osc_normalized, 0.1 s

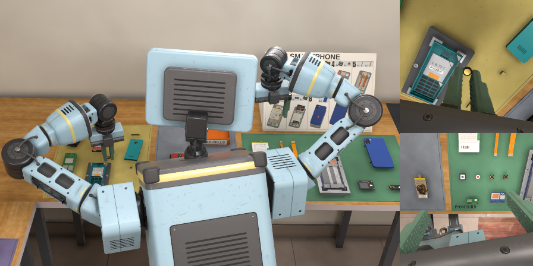R 329 -281 243, 0 0 -100, 0 -100 0, 110. L 447 237 64, 0 -1 -100, 9 -100 1, 12. Base. Camera -1095 317 1370, 76 -20 -62, -24 -97 2

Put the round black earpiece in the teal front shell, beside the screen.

[0.000, 0.000, 0.000, 0.000, 0.000, 0.000, -1.00, 0.004, 0.072, -0.024, 0.006, 0.012, -0.140, 0.83, 0.000, 0.000, 0.000]
